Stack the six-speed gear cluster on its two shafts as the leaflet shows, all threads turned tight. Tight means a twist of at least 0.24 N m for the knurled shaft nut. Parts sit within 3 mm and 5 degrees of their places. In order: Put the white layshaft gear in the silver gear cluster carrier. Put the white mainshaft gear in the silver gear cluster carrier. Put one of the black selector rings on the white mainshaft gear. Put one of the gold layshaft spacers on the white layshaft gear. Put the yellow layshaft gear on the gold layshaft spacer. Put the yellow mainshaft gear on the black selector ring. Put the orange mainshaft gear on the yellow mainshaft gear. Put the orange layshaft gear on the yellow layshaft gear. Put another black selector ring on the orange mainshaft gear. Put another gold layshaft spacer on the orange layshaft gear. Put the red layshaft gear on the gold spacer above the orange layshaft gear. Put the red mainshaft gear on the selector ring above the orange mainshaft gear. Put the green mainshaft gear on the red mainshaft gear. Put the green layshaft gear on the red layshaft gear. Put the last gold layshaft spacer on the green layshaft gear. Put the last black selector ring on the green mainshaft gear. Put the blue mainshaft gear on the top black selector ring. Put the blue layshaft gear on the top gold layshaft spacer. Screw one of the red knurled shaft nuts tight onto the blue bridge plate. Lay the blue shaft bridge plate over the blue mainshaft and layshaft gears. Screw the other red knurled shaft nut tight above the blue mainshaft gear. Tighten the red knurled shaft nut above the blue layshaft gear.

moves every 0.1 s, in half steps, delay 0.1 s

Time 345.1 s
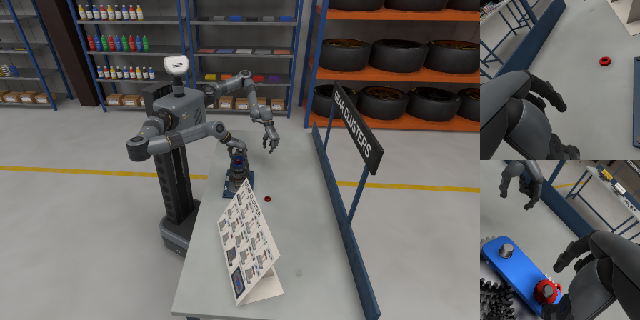C536 R498693534504600502598496518030t516514623i526579624m506543570r487541561e394649483 L543716582486599491443499582032t517487624i526421625m506456575r487460567e509645690

R477450465m500500503 L499530405500522493500
R463450452m500500502 L499530405502522492500
R454456442t500501500 L499528405501524490500
R451480441 L499530405501524490500
R453506444500500500500 L499530405499524491500
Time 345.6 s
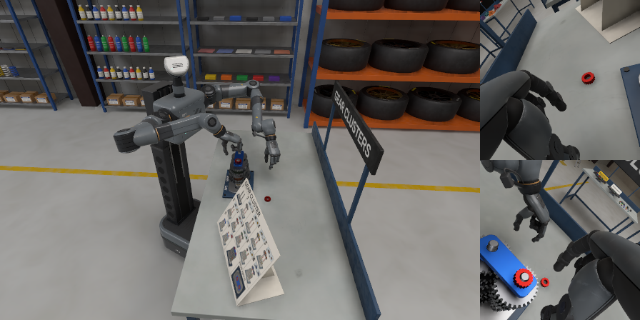C536 R491679523504600502598496518031t517513623i526579625m506543574r487540566e380640486 L543725556491600496463500593033t516488624i527420625m506456575r487460567e520654666

R457530447 L501532403499524491500e505520403
R461544449 L502532405499522491500
R468542459 L502528412500520493500
R477534472 L500524423498516494500
R488518486 L501518440
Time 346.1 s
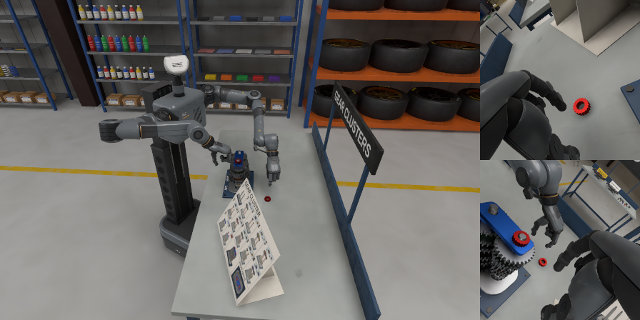C536 R479687509504600502598496518031t517514623i526579625m506543574r487540566e365633493 L542733530497600499484501599033t516488624i527420625m506456575r487460567e521661638

L503514457499504498500
R499500503 L502508477499502498500
L501502494
hold
hold
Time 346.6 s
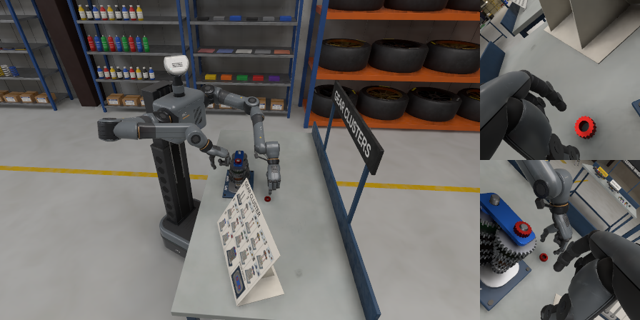C536 R478689507504600501598496518031t517514623i526579625m506543574r487540566e363633494 L542737519499600498489502599033t516488624i527420625m506456575r487460567e517665627

hold
hold
L497512492
L493526486
L491538482
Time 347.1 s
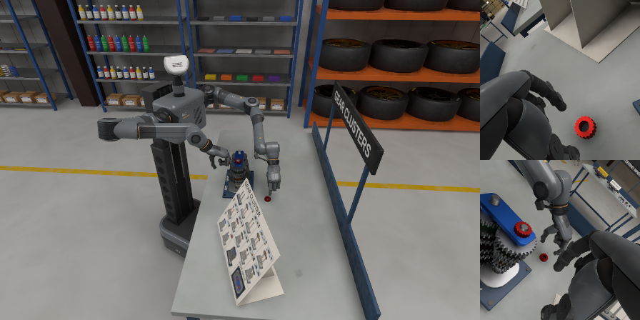C536 R478689508504600501598496518031t517514623i526579625m506543574r487540566e363633494 L542738519499600498488502599033t516488624i527420625m506456575r487460567e517666627

L491542482
L492542488
L497536495
L500528500
L500520500e496506493
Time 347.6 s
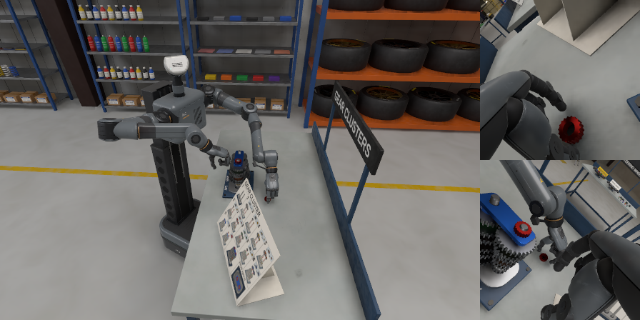C536 R478689508504600501598496518031t517514623i526579625m506543574r487540566e363633494 L540749515499600498488502599033t516488624i527420625m506456575r487460567e514672621

L500510500
hold
Lt501499500
hold
Lt501496500i500503500
L498502501t500495500i499505500
